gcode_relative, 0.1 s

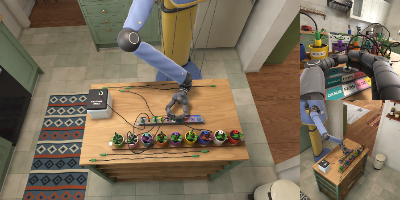R 793 -490 960, 73 -68 -4, -68 -73 6, 1, tips 0 -17 160, 15 4 160, -15 9 162. Base. Camera 1235 -768 2071, -48 15 -87, 37 93 -4

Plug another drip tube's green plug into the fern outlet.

G91 G1 X0.3 Y0.0 Z-2.3 A0.0 B0.0 C0.0 S0.0
